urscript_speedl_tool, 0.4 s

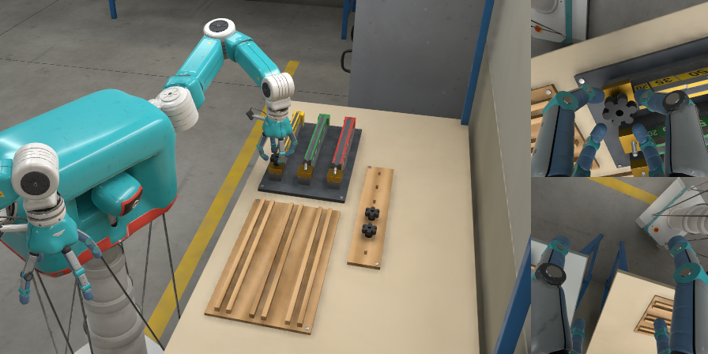R -354 727 769, 0 100 0, 64 1 77, 126, tips 0 -73 123, 72 0 123, 0 72 123, -72 0 123. L 29 922 1464, 0 100 0, -26 -1 97, 47, tips 0 31 123, 31 0 123, 0 -30 123, -31 0 123. Base. Camera 1871, 0 56 83, 100 0 0

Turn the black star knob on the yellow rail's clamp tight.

speedl(in_tool([0.000, 0.000, 0.000, 0.00, 0.00, 0.00]), a=5) # right
rq_move(0) # right
set_thumb([0.000, 0.000, 0.000]) # right
set_index([0.000, 0.000, 0.000]) # right
set_middle([0.000, 0.000, 0.000]) # right
set_ring([0.000, 0.000, 0.000]) # right
speedl(in_tool([-0.002, 0.000, 0.003, 0.00, 0.00, -0.01]), a=5) # left
rq_move(163) # left
set_thumb([0.000, -0.008, 0.000]) # left
set_index([-0.007, 0.000, 0.000]) # left
set_middle([0.000, 0.006, 0.000]) # left
set_ring([0.005, 0.000, 0.000]) # left
set_base([0.000, 0.000, 0.000])
